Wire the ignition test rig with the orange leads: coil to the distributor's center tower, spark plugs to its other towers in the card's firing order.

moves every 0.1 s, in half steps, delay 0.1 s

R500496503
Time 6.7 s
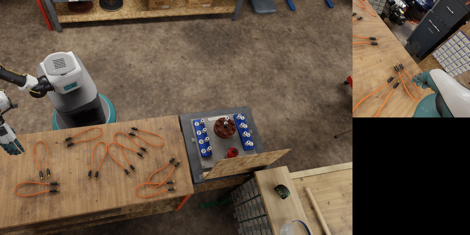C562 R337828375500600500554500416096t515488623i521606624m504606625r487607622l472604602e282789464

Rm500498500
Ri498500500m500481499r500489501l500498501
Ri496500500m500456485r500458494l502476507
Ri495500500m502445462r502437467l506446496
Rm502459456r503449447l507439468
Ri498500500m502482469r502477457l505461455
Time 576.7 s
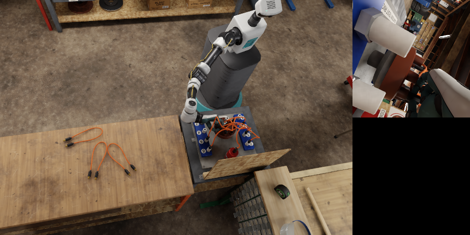C562 R610850411565517426576493565000t516541605i518565608m507545562r490543556l478542551e579846507

hold
hold
R501492506t504522482i507467478m500500501l500500501
R502496504t502510492i504478489m500499505r500498504l501498502
R505496506t500493501i500496498m500497508r500497508l500499504
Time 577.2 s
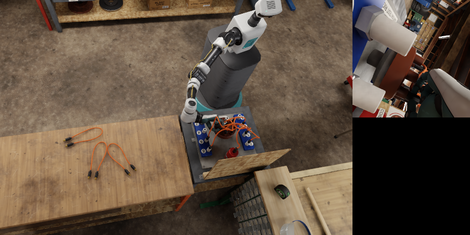C562 R610849411565516426575493565000t517540605i518565608m507545563r490543556l478542551e578846507

R506496509t500486502i499504500m500499507r500498505l500498505
R498494513t500486502i499507500m500500506r500500503
R487496521t499488501i499507500m500501505r500500502l500500502
R479490529t500497500i500504500l501500502
R473486537t500501500i500502500r500500502
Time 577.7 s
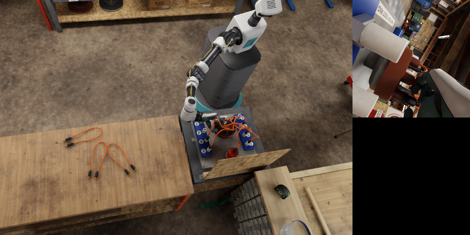C562 R609848414565516426576493565019t517523607i517570608m507544573r490540564l478540557e576846509

R472482539r500500502l500500502
R476480537i500499500l500500502
R487484525i500498500
Ri500498500
Ri500498500
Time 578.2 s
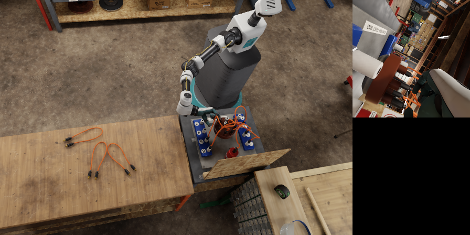C562 R603845421565516426576493565017t517525607i517570608m507544574r490540566l478539560e566842517

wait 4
R501496506
hold
hold
hold
B500499500
B500496499
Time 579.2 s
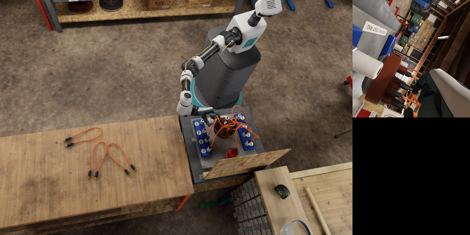C562 R603845421565516426576493565016t517525607i517569608m507544574r490540566l478539560e566842518

B500493498
B499489497
B499485497
B499481496
B499477495
